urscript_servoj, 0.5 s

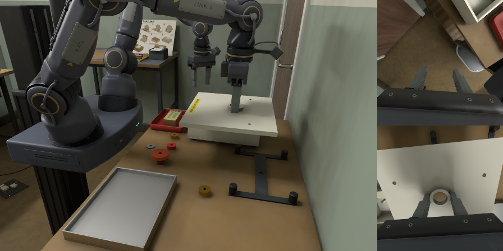R joints -9 40 15 70 -29 80 28, 549 -115 1004, 0 0 -100, 0 -100 0, 43. L joints 1 11 -6 114 -23 55 -39, 381 288 941, 0 0 -100, -72 -70 0, 56. Torso joints 481. Base. Camera 572 -795 1254, -20 88 -43, 97 22 1
servoj([-0.1514, 0.7049, 0.2533, 1.2219, -0.5025, 1.3900, 0.4894]) # right
rq_move(154) # right
servoj([0.0093, 0.1917, -0.1129, 1.9826, -0.4014, 0.9639, -0.6862]) # left
rq_move(124) # left
set_torso([0.481])
set_base([0.000, 0.000, 0.0000])

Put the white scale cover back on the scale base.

servoj([-0.3708, 0.8427, 0.2916, 1.0719, -0.5075, 1.4760, 0.6961]) # right
rq_move(178) # right
servoj([0.0092, 0.1903, -0.1127, 1.9820, -0.4005, 0.9655, -0.6871]) # left
set_base([0.000, 0.000, 0.0004])
